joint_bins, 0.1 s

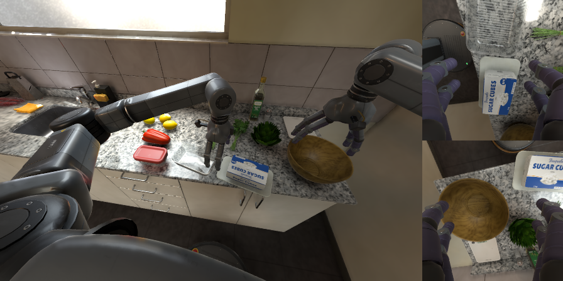R joints 96 62 -83 116 98 -100 -34, 581 -242 253, 0 0 -100, 0 100 0, 151, tips 22 -87 176, 22 87 176, -22 87 176, -22 -87 176. L joints 69 52 -67 113 -99 100 57, 495 117 149, 0 -2 -100, 100 -1 0, 127, tips 22 73 176, 22 -73 176, -22 -74 176, -22 73 176. Torso joints 705. Camera 126 26 627, 65 22 -73, 32 -95 0

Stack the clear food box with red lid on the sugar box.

128 128 128 128 128 128 128 255 128 128 128 128 128 128 128 128 128 128 128 128 125 142 131 133 131 125 122 215 128 128 128 128 128 128 128 128 128 128 128 128 128
